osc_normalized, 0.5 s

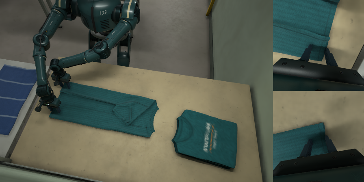R 660 -160 823, 15 0 -99, 0 -100 0, 43. L 478 -164 825, 14 1 -99, -1 -100 -1, 43. Base. Camera 1000 448 1934, -47 -9 -88, -21 98 1

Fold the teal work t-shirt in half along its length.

[-0.001, -0.001, -0.048, 0.000, 0.000, 0.000, 0.23, -0.002, -0.004, -0.048, 0.000, 0.000, 0.000, 0.22, 0.000, 0.000, 0.000]
